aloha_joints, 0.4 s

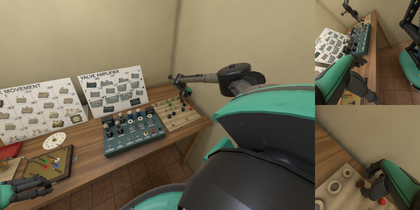R joints 79 61 -110 58 61 -65 105, 478 -619 62, 0 1 -100, -1 -100 -1, 30, tips 15 25 124, 24 69 125, 7 70 125, -10 40 66, -21 39 60. L joints 100 92 -116 128 108 -50 -52, 316 243 163, 0 0 -100, -26 97 0, 96, tips 15 12 123, 21 -106 124, 4 -106 125, -13 -107 122, -28 -104 102. Torso joints 385. Base. Head -37 42. Camera 75 -50 590, 58 -45 -68, -60 -80 1
[1.740, 1.613, -2.024, 2.228, 1.891, -0.872, -0.912, 1.00, 0.015, 0.012, 0.123, 0.021, -0.106, 0.124, 0.004, -0.106, 0.125, -0.013, -0.107, 0.122, -0.028, -0.104, 0.102, 1.386, 1.067, -1.912, 1.021, 1.057, -1.142, 1.829, 0.31, 0.015, 0.025, 0.124, 0.024, 0.069, 0.125, 0.007, 0.070, 0.125, -0.010, 0.040, 0.066, -0.021, 0.039, 0.060, 0.385, 0.000, 0.000, 0.000, -0.645, 0.733]

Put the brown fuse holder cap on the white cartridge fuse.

[1.740, 1.612, -2.024, 2.227, 1.891, -0.872, -0.911, 1.00, 0.015, 0.012, 0.123, 0.021, -0.106, 0.124, 0.004, -0.106, 0.125, -0.013, -0.107, 0.122, -0.028, -0.104, 0.102, 1.379, 1.064, -1.913, 1.021, 1.046, -1.134, 1.845, 0.32, 0.015, 0.024, 0.124, 0.024, 0.069, 0.125, 0.007, 0.070, 0.125, -0.010, 0.040, 0.066, -0.021, 0.039, 0.060, 0.385, 0.000, 0.000, 0.000, -0.645, 0.732]
